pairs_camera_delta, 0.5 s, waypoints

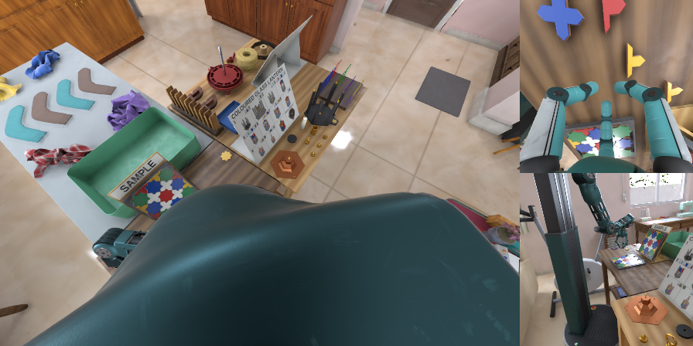R -406 355 680, 1 40 92, -21 -90 39, 30, tips 0 -23 153, 20 12 153, -20 12 153. Base. Camera 820, 0 -41 -91

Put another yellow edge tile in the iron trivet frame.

position x=-57 y=+13 z=+2 rotation rx=-0.8 ry=-12.8 rz=-28.5 grip=-1 thumb thumb_x=+0 thumb_y=+0 thumb_z=+0 index index_x=+0 index_y=+0 index_z=+0 middle middle_x=+0 middle_y=+0 middle_z=+0 | base forward=+0 left=+0 turn_left=+0.0
